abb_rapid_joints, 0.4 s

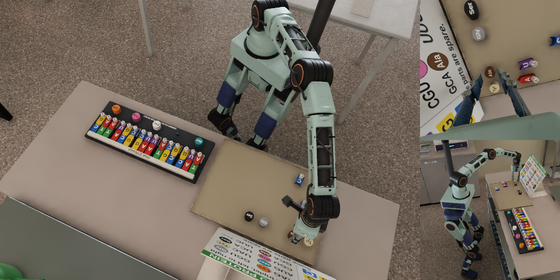R joints -58 71 -14 46 14 64 116, 444 536 70, 0 -1 -100, -94 -35 0, 44. Torso joints 414. Base. Camera 857 513 1188, -36 -33 -87, -71 71 2
MoveAbsJ [-57.7,71.2,-13.8,45.9,14.4,64.5,116.1], vmax, fine, tool0;
g_MoveTo 43.9;
Set_torso [413.6];
Set_base [0.0,0.0,0.0];

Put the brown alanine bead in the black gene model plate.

MoveAbsJ [-57.6,71.4,-13.7,46.6,14.5,63.3,115.8], vmax, fine, tool0;
Set_base [-0.1,-0.1,0.0];
